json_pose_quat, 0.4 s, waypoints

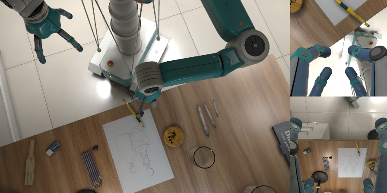R 416 51 408, 0 0 -100, 0 100 0, 126, tips 0 -73 123, 72 0 123, 0 72 123, -72 0 123. L 406 328 188, -1 0 -100, 79 -61 0, 38, tips 0 28 123, 24 0 123, 0 -24 123, -24 0 123. Camera 582 402 1027, -19 -9 -98, -43 90 0
{"right": {"position": [0.416, 0.051, 0.408], "rotation": [0.001, 0.000, -1.000, 0.000], "gripper": 0.126, "thumb": [0.000, -0.073, 0.123], "index": [0.072, 0.000, 0.123], "middle": [0.000, 0.072, 0.123], "ring": [-0.072, 0.000, 0.123]}, "left": {"position": [0.406, 0.328, 0.188], "rotation": [0.000, -0.897, -0.443, 0.003], "gripper": 0.038, "thumb": [0.000, 0.028, 0.123], "index": [0.024, 0.000, 0.123], "middle": [0.000, -0.024, 0.123], "ring": [-0.024, 0.000, 0.123]}}

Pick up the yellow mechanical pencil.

{"left": {"position": [0.414, 0.301, 0.149], "rotation": [-0.003, -0.824, -0.567, 0.000], "gripper": 0.027, "thumb": [0.000, 0.025, 0.123], "index": [0.025, 0.000, 0.123], "middle": [0.000, -0.025, 0.123], "ring": [-0.025, 0.000, 0.123]}}
